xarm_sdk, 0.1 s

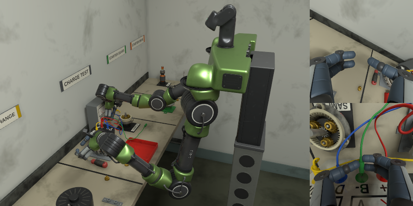R 737 -204 93, -2 1 -100, -8 100 1, 5, tips 0 -12 127, 12 10 130, -12 11 130. L 582 329 256, 84 8 -54, 27 -92 29, 25, tips 0 22 129, 12 -21 130, -12 -21 130. Base. Camera -99 1115 964, 33 -83 -44, -93 -37 -2
right.set_servo_cartesian([736.9, -203.9, 93.0, 179.6, -1.3, -175.4])
right.set_gripper_position(36)
right.move_thumb(0.0, -11.9, 127.1)
right.move_index(11.5, 9.7, 129.6)
right.move_middle(-11.5, 11.3, 130.0)
left.set_servo_cartesian([582.4, 328.8, 256.5, 151.7, -52.5, 39.5])
left.set_gripper_position(171)
left.move_thumb(0.0, 21.8, 129.1)
left.move_index(11.5, -20.5, 130.5)
left.move_middle(-11.5, -20.8, 130.3)
base.move(0.0, 0.0, 0.0)

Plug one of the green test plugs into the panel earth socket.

right.set_servo_cartesian([741.0, -204.0, 93.6, 179.6, -1.2, -175.4])
right.set_gripper_position(0)
right.move_thumb(0.0, -4.3, 123.2)
right.move_index(11.5, 3.3, 126.2)
right.move_middle(-11.5, 3.5, 126.0)
left.set_servo_cartesian([582.4, 328.7, 256.5, 151.7, -52.5, 39.6])
left.set_gripper_position(172)
left.move_thumb(0.0, 21.9, 129.1)
left.move_index(11.5, -20.4, 130.9)
left.move_middle(-11.5, -20.6, 130.3)
base.move(0.1, 0.0, 0.0)
